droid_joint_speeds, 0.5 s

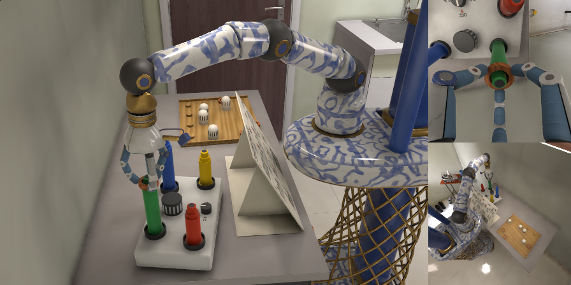R joints -33 56 -13 44 10 78 -24, 617 304 1024, 4 1 -100, 66 75 4, 41, tips 0 -29 146, 25 14 146, -25 14 146. Torso joints 577. Base. Camera 494 1039 1552, -4 -86 -51, -100 6 -3

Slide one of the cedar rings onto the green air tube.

[0.00, 0.00, 0.00, 0.03, 0.00, -0.03, 0.00, 0.81, 0.000, 0.000, 0.000, 0.000, 0.000, 0.000, 0.000, 0.000, 0.000, 0.000, 0.000, 0.000, 0.000]
